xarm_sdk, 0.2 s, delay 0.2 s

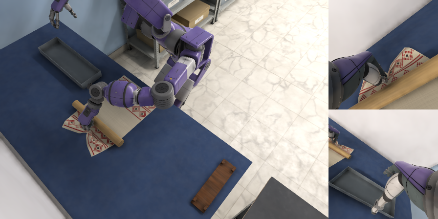R 392 -430 282, 0 0 -100, 100 0 0, 96, tips 15 -12 123, 21 106 124, 4 106 125, -13 107 122. L 655 14 43, 0 0 -100, -100 -1 0, 0, tips 14 -39 125, 18 -50 125, 6 -44 74, -10 -40 65. Base. Camera 852 701 1107, -41 -38 -83, -68 73 0
right.set_servo_cartesian([391.8, -429.7, 281.7, 179.9, 0.0, 90.0])
right.set_gripper_position(850)
right.move_thumb(14.9, -12.0, 123.1)
right.move_index(21.1, 105.6, 124.2)
right.move_middle(3.9, 106.3, 125.3)
right.move_ring(-12.6, 106.7, 121.6)
left.set_servo_cartesian([654.7, 13.9, 42.6, 179.9, 0.1, -89.3])
left.set_gripper_position(0)
left.move_thumb(14.4, -38.6, 124.8)
left.move_index(17.7, -50.1, 125.2)
left.move_middle(6.1, -43.9, 73.6)
left.move_ring(-10.0, -40.5, 65.4)
base.move(0.0, 0.0, 0.0)

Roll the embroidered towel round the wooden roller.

right.set_servo_cartesian([391.8, -429.8, 281.6, 179.9, 0.0, 89.9])
left.set_servo_cartesian([662.9, 27.9, 43.7, 179.9, 0.1, -89.3])
left.set_gripper_position(254)
left.move_thumb(14.3, -15.1, 123.5)
left.move_index(15.5, -77.6, 126.0)
left.move_middle(6.1, -43.9, 73.8)
left.move_ring(-10.0, -40.5, 66.4)
